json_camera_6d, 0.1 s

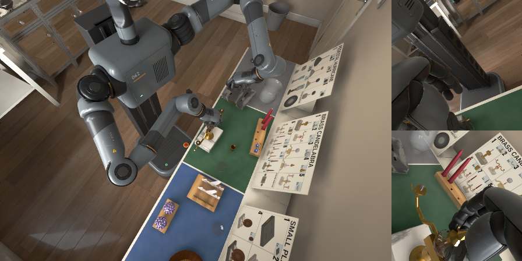R 76 -41 921, 1 45 89, 100 -4 1, 24, tips 16 25 124, 25 65 125, 6 66 125, -13 42 56. L 209 -209 920, 0 44 90, 96 25 -12, 45, tips 17 -16 124, 26 -77 125, 6 -78 125, -13 -40 67. Base. Camera 996, 0 -45 -89
{"right": {"position": [0.076, -0.041, 0.921], "rotation": [-0.040, -0.893, 0.449, 0.999, -0.040, 0.010], "gripper": 0.024, "thumb": [0.016, 0.025, 0.124], "index": [0.025, 0.065, 0.125], "middle": [0.006, 0.066, 0.125], "ring": [-0.013, 0.042, 0.056]}, "left": {"position": [0.209, -0.209, 0.920], "rotation": [0.284, -0.861, 0.421, 0.959, 0.255, -0.125], "gripper": 0.045, "thumb": [0.017, -0.016, 0.124], "index": [0.026, -0.077, 0.125], "middle": [0.006, -0.078, 0.125], "ring": [-0.013, -0.040, 0.067]}, "base": [0.000, 0.000, 0.000]}

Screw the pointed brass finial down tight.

{"right": {"position": [0.075, -0.041, 0.920], "rotation": [-0.479, -0.787, 0.388, 0.878, -0.427, 0.218], "gripper": 0.029, "thumb": [0.016, 0.022, 0.124], "index": [0.025, 0.067, 0.125], "middle": [0.006, 0.067, 0.125], "ring": [-0.014, 0.041, 0.056]}, "left": {"position": [0.209, -0.209, 0.920], "rotation": [0.284, -0.861, 0.421, 0.959, 0.255, -0.125], "gripper": 0.046, "thumb": [0.017, -0.016, 0.124], "index": [0.026, -0.078, 0.125], "middle": [0.006, -0.078, 0.125], "ring": [-0.013, -0.041, 0.066]}, "base": [0.000, 0.000, 0.000]}
